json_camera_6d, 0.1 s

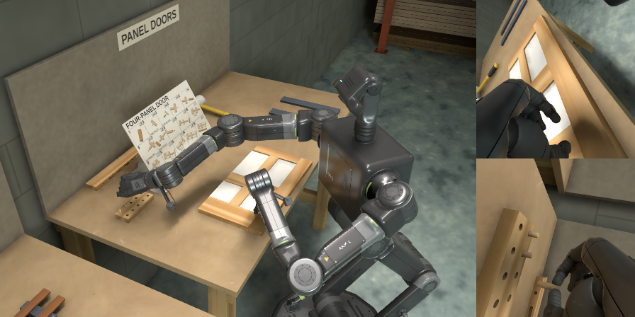R -389 110 1644, -42 7 91, -87 28 -42, 0, tips 17 35 106, 19 54 108, 7 44 66, -9 41 59, -21 41 53. L 72 167 1582, -25 72 64, -44 50 -74, 14, tips 15 -26 124, 15 -68 125, 6 -43 74, -10 -40 66, -22 -39 60. Base. Camera 1100, 1 -82 -57
{"right": {"position": [-0.389, 0.110, 1.644], "rotation": [0.277, 0.959, 0.057, -0.866, 0.275, -0.419], "gripper": 0.000, "thumb": [0.017, 0.035, 0.106], "index": [0.019, 0.054, 0.108], "middle": [0.007, 0.044, 0.066], "ring": [-0.009, 0.041, 0.059], "little": [-0.021, 0.041, 0.053]}, "left": {"position": [0.072, 0.167, 1.582], "rotation": [0.860, 0.471, -0.195, -0.445, 0.505, -0.740], "gripper": 0.014, "thumb": [0.015, -0.026, 0.124], "index": [0.015, -0.068, 0.125], "middle": [0.006, -0.043, 0.074], "ring": [-0.010, -0.040, 0.066], "little": [-0.022, -0.039, 0.060]}, "base": [0.000, 0.000, 0.000]}

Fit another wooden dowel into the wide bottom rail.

{"right": {"position": [-0.389, 0.108, 1.642], "rotation": [0.278, 0.959, 0.057, -0.866, 0.275, -0.418], "gripper": 0.000, "thumb": [0.018, 0.039, 0.104], "index": [0.020, 0.050, 0.106], "middle": [0.007, 0.045, 0.065], "ring": [-0.010, 0.042, 0.058], "little": [-0.021, 0.041, 0.053]}, "left": {"position": [0.071, 0.167, 1.582], "rotation": [0.860, 0.471, -0.195, -0.444, 0.505, -0.740], "gripper": 0.014, "thumb": [0.014, -0.026, 0.124], "index": [0.015, -0.068, 0.125], "middle": [0.006, -0.043, 0.074], "ring": [-0.010, -0.040, 0.066], "little": [-0.021, -0.039, 0.060]}, "base": [0.000, 0.000, 0.000]}
